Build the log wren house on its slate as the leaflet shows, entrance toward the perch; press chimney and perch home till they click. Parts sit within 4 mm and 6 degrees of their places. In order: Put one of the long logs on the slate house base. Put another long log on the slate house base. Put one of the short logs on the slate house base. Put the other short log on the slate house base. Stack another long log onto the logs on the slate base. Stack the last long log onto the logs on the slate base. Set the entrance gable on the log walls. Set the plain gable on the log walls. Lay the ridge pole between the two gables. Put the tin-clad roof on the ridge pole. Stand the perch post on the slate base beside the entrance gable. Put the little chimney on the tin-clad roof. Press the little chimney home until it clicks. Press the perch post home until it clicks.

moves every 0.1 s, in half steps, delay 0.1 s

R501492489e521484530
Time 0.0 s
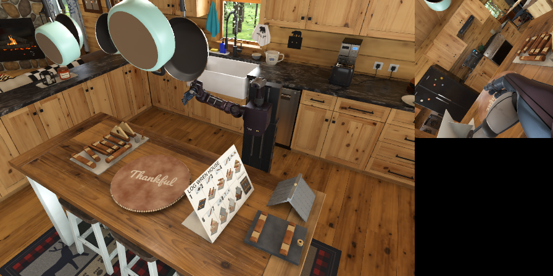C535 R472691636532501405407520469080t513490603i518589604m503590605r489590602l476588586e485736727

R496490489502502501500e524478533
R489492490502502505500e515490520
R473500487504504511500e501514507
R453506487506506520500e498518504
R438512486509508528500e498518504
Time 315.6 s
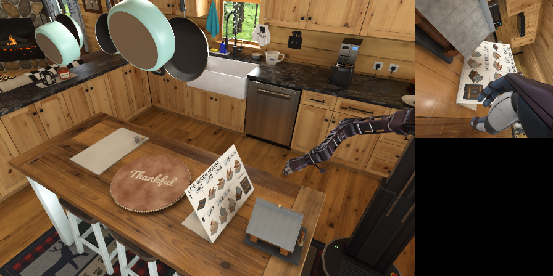C535 R597736512465585539412484456025t512520605i520558606m505558606r491534556l482533550e675694556

B462446512
B463449511
B465453510
B466454510
B469457510
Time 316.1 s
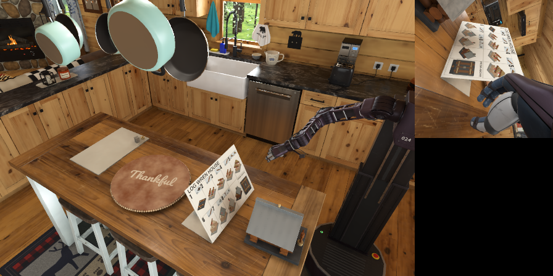C535 R584736539463586537414484452025t512520605i520558606m505558606r491534556l482533550e661694585

B472460509
B476465507
B478468507
B481473506
B484478505
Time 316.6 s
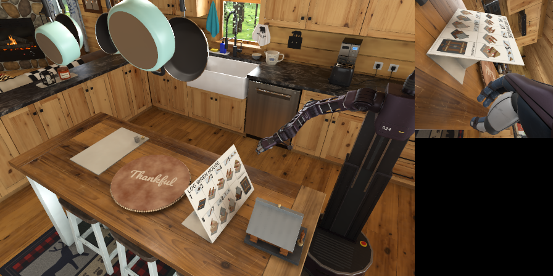C535 R574737556463586536415484450025t512520605i520558606m505558606r491534556l482533550e651694604

B488483504
B492488503
B496492501
hold
B500497500
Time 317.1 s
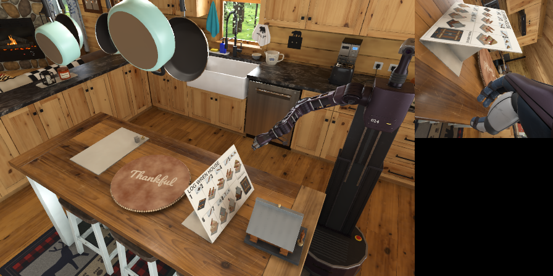C535 R571737562462586535415484449025t512520605i520558606m505558606r491534556l482533550e645695607

B500494501
B499490502
B497486502
B496482503
B496478504
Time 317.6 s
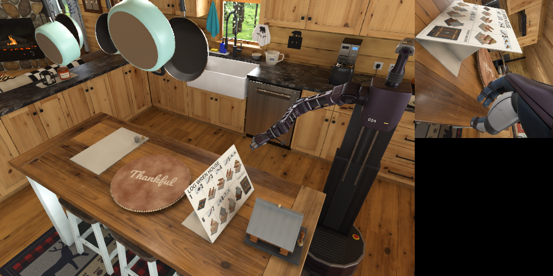C535 R566737565462586535416484449025t512520605i520558606m505558606r491534556l482533550e640695609

B497475504
R502506487 B496472504
B495469505
B495466506
R499508497 B495463506
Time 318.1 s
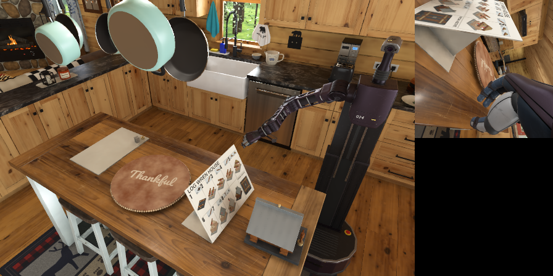C535 R553737571461586535417484447025t512520605i520558606m505558606r491534556l482533550e626696617

B494459507
B494456508
B494454508
B493451508
B492448508
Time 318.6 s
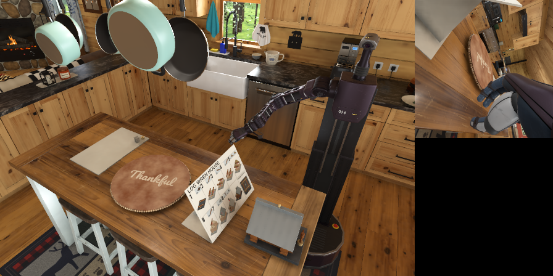C535 R533737580461586534418484445025t512520605i520558606m505558606r491534556l482533550e605696629

B492446509
B493445509
B492443509
B492442509
B492440510
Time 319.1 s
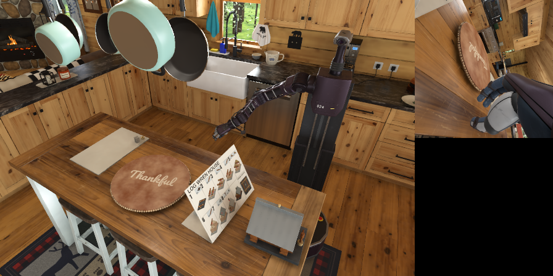C535 R508737592459586532420484442025t512520605i520558606m505558606r491534556l482533550e578696643

B492440510
B491438510
B491438510
B492438510
B492438510
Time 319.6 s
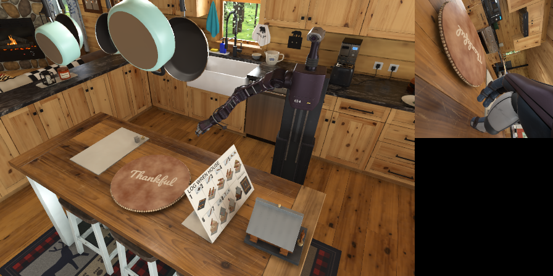C535 R483737603458586531422484439025t512520605i520558606m505558606r491534556l482533550e555696655

R502506490 B492438510
B491439510
B491440510
B492441510
B493441511
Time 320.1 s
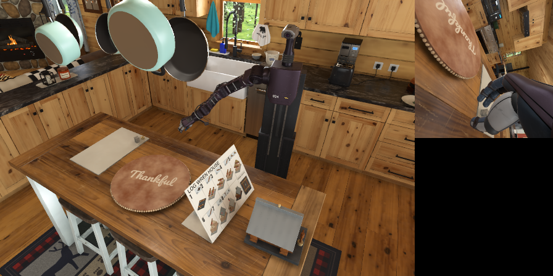C535 R453736615457586529425484436025t512520605i520558606m505558606r491534556l482533550e519696672

B494442511
B494443511
B494445510
B494448509
B495450509
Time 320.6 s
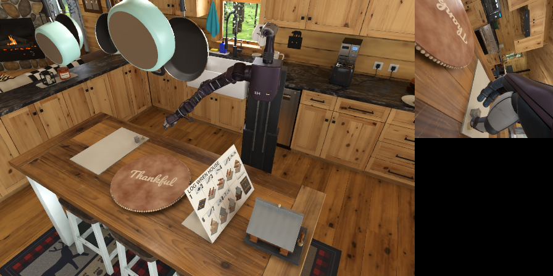C535 R427737623456586528427484434025t512520605i520558606m505558606r491534556l482533550e491696683

B495452509
R494508499 B494455508
B493457506
B493461505
R496506503 B494464504
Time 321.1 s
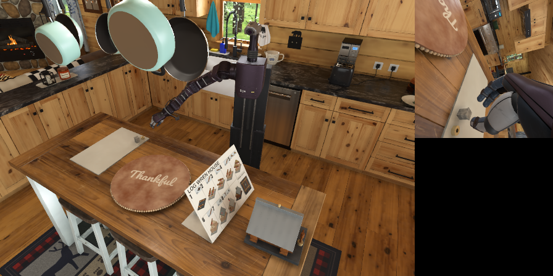C535 R407737628456586526429484432025t512520605i520558606m505558606r491534556l482533550e472695690

B494467504
B494470504
B495474504
B496476504
B497479504
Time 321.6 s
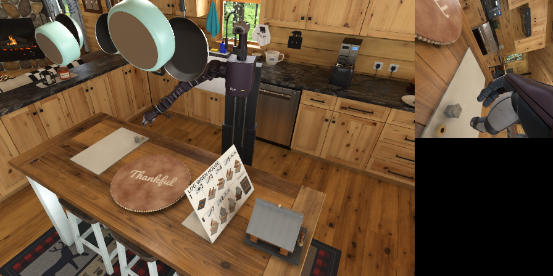C535 R393736632455585526430484430025t512520605i520558606m505558606r491534556l482533550e454695697

B497483503
B498488501
B498492501
R506500483 B499496501
hold
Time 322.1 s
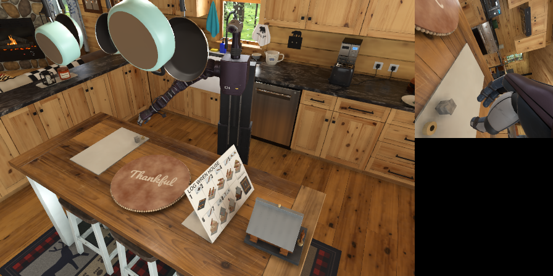C535 R386737635455586525431484430025t512520605i520558606m505558606r491534556l482533550e448695699

hold
hold
hold
hold
hold
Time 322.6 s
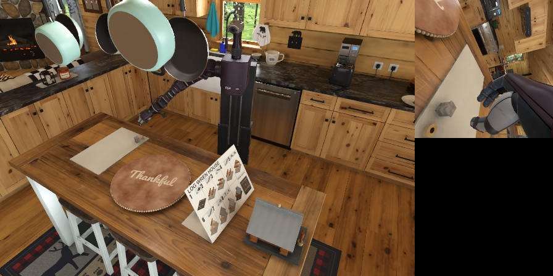C535 R387737635455586525431484430025t512520605i520558606m505558606r491534556l482533550e448695699

hold
R481524498502500496500t500493500i500507500m500508500
R463548498502500492500
R444574496503500488500
R437586492502500486500
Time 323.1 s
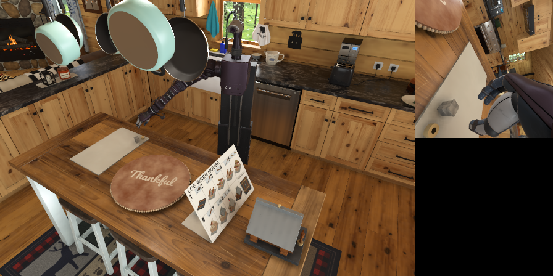C535 R381744635459587526430488430038t512514605i520565606m505565606r491534556l482533550e446696695

R438584491502500486500
R449570491502500487500
R469544494
R486522496
R495510497500500500500
